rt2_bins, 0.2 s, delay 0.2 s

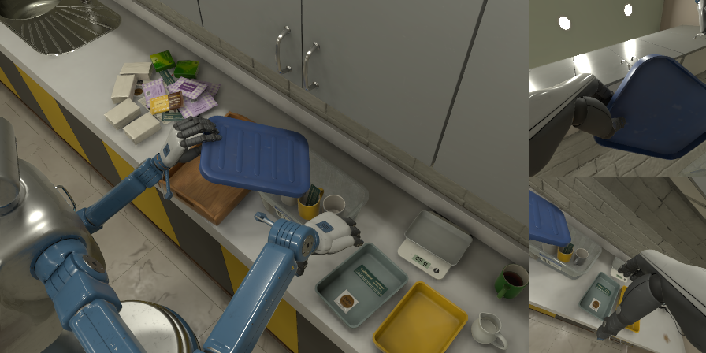R 598 -582 376, 0 0 -100, 100 0 0, 136, tips 21 -15 175, 30 148 177, 6 149 178, -18 150 173, -40 147 146. L 671 -32 320, 92 -39 -2, 3 14 -99, 0, tips 22 -58 174, 30 -77 177, 6 -78 175, -17 -82 171, -39 -87 154. Camera 114 -1012 1612, 35 47 -81, 74 -67 -7

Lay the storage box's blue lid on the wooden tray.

0 128 128 128 128 128 128 0 128 128 128 128 128 128 128 128 128 128 128 128 128 128 128 121 144 134 131 134 155 255 128 128 128 128 128 128 128 128 128 128 128 128 128 128 128
